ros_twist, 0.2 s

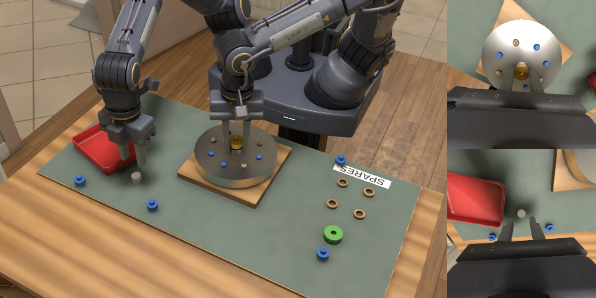R 607 -135 80, 0 0 -100, 0 100 0, 35. L 457 40 92, 0 0 -100, 48 -88 0, 31. Base. Camera 1171 414 822, -63 -36 -69, -49 87 -1

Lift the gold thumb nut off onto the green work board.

right_twist: {linear: {x: 0.000, y: 0.000, z: 0.000}, angular: {x: 0.00, y: 0.00, z: 0.00}}
right_gripper: {position: 0.035}
left_twist: {linear: {x: -0.002, y: 0.003, z: 0.001}, angular: {x: 0.00, y: 0.00, z: 2.20}}
left_gripper: {position: 0.000}
cmd_vel: {linear: {x: 0.000, y: 0.000}, angular: {z: 0.00}}
